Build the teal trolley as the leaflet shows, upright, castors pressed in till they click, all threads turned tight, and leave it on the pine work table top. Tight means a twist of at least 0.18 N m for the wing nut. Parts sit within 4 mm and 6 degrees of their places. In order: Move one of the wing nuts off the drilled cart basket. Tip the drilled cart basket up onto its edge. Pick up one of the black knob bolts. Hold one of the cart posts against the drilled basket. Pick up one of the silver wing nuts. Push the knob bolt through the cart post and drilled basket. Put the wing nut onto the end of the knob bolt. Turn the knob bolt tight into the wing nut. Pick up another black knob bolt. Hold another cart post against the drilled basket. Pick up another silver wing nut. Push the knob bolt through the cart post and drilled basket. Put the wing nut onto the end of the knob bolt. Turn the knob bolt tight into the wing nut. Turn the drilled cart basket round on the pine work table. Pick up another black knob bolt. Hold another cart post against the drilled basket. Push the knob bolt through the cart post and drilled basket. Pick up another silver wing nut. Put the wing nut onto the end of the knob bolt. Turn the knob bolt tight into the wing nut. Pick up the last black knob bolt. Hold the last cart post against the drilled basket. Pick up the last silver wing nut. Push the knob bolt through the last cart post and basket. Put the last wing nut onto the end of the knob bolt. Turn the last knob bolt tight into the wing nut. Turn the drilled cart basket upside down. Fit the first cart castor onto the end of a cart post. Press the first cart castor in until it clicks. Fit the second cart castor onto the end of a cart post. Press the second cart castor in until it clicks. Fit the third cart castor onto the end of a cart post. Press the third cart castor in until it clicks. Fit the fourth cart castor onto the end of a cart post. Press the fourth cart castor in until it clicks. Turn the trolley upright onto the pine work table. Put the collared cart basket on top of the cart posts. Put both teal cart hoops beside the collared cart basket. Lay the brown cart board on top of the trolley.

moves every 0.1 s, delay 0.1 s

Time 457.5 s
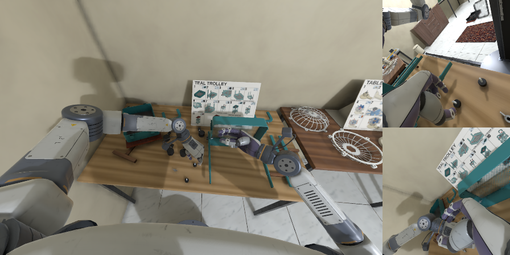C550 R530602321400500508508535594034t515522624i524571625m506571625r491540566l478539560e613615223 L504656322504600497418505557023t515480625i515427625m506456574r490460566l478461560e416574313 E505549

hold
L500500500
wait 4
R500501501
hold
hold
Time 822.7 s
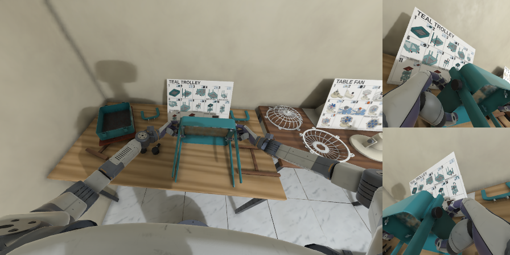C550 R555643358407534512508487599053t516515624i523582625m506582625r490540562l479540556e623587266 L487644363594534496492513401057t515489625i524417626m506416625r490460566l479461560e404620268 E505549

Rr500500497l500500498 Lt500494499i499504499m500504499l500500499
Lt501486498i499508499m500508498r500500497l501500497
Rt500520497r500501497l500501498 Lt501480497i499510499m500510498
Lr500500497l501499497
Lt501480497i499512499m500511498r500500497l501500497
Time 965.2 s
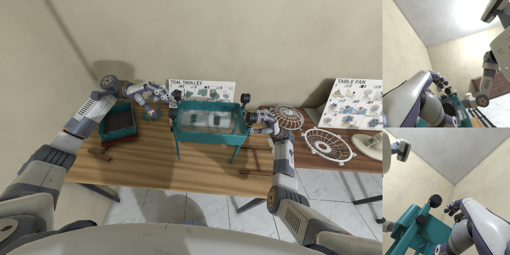C550 R564602339400500508500400501076t515501624i524592626m506592626r490540566l479539560e579624267 L471576334574550456444583498076t515499625i524408625m506408625r491460565l478461559e393597287 E505549

L492519507502497483500e522533489
L493520508502495484500e523531488
L495522510502493484500e526531488
L496523511503492484500e528529489
R500500500 L497525511503491485500e529526489
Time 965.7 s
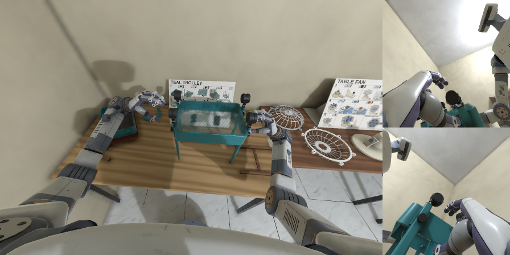C550 R562602339400500508500400501076t515501624i524592626m506592626r490540566l479539560e578624266 L468585338589528465469595498076t515499625i524408625m506408625r491460565l478461559e403611282 E505549

L498526511502490486500
L499527511501489487500
L500526511502488488500
L505521509502489491500
L510517507501492493500
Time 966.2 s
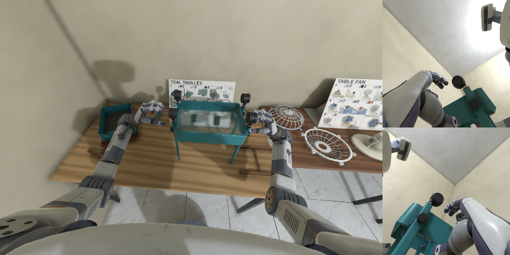C550 R562602339400500508500400501076t515501624i524592626m506592626r490540566l479539560e578624266 L468598345599505485494600498076t515499625i524408625m506408625r491460565l478461559e416622276 E505549

L515510504500495496500
L518505500
L515501499500499500500
L510500499
hold
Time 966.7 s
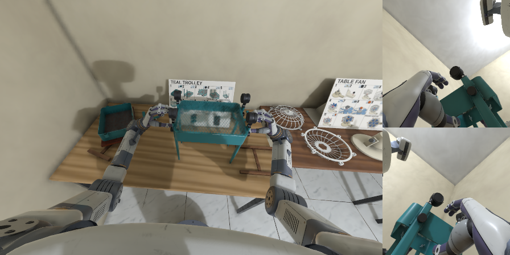C550 R562602339400500508500400501076t515501624i524592626m506592626r490540566l479539560e578624266 L475602347600500492500600499076t515499625i524408625m506408625r491460565l478461559e423625274 E505549

L501500500
hold
hold
R498500500e504500497 L503500500
R495500500e506501495 L506500500
R490501501e504501495 L510500500501500500500
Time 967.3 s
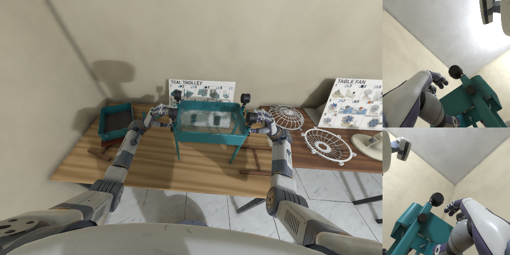C550 R562602339400500508500400501076t515501624i524592626m506592626r490540566l479539560e579624266 L477602346600500492500600499076t515499625i524408625m506408625r491460565l478461559e424626274 E505549

R487501501e499502496 L513500500
R486500501e495503497 L514500500
R486500501e497503497 L513500499
R489500501e502501496 L510500498
R493500500e504500497 L507500499
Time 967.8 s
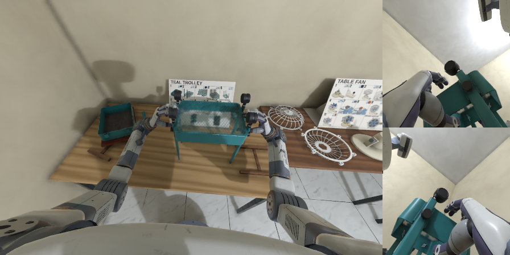C550 R555602340400500508500400501076t515501624i524592626m506592626r490540566l479539560e578625264 L484602346600500492500600499076t515499625i524408625m506408625r491460565l478461559e427626274 E505549

L504500500
hold
hold
Rt500506500i500496500m500495500 Lt500497500i500505500m500505500
hold
Rt500506500m500495500 Lt500497500i500505500m500505500
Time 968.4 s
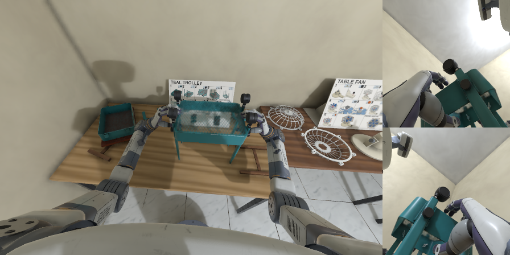C550 R554602340400500508500400501071t515504624i524590626m506590626r490540566l479539560e579626263 L485602346600500492500600499072t515497625i523410625m506411625r491460565l478461559e428626274 E505549

Rt500505500i500496500m500495500 Lt500497500i500505500m500505500
Rt500505500m500495500 Lt500497500i500505500m500505500
Rt500505500i500496500m500495500 Lt500497500i500505500m500505500
Rt500505500i500496500m500495500 Lt500497500i500505500m500505500
Rt500499500i500496500m500500499 Lt500497500i500505500m501501500
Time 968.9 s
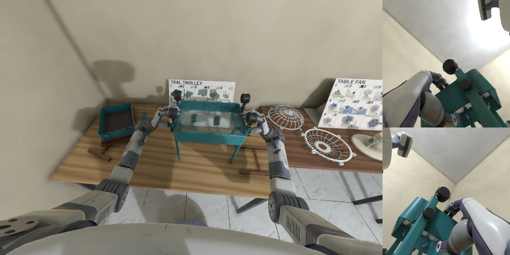C550 R554602340400500508500400501058t515511624i524584626m506583626r490540566l479539560e579626263 L485602346600500492500600499061t515493625i523418625m506418625r491460565l478461559e428627274 E505549

Rt500499500i500495499 Lt500496500i501500500
Rt500503500i500499500m500497499r500500499 Lt500496500i500499500m500499500
Rt501512499i500496499m500493499r500500497l500501498 Lt500501500
Rt501520498i499492500m500490499l500500497 Lt500495499i499505499m500505499
Rt501520497i499490499m500489498r500500497 Lt500487499i499510499m500509498r500499498l501500498
R500500500t501520497i499489499m500488498r500500497l501500497 Lt501480498i499512499m500511498r500500497
